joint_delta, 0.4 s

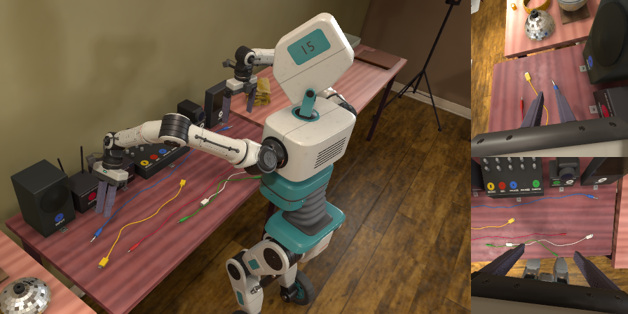R joints 112 8 -80 90 -68 102 -93, 372 26 298, 0 0 -100, 0 -100 0, 128. L joints -41 129 -2 80 108 -66 104, 380 648 107, -22 40 -89, 97 21 -15, 30. Torso joints 321. Base. Camera -583 1074 1180, 52 -59 -61, -68 -72 11

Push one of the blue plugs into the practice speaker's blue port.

L390532507445512550663500 B500500500
